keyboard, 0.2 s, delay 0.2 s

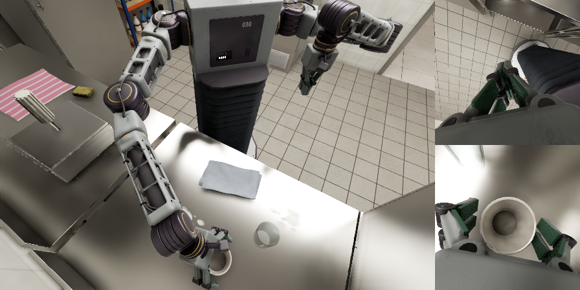R 13 659 45, 43 89 -16, -35 0 -94, 108. L 324 455 572, 0 100 -1, -100 0 -7, 0. Camera 705, 1 82 57, 100 -2 0

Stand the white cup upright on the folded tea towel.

R> f1 x30
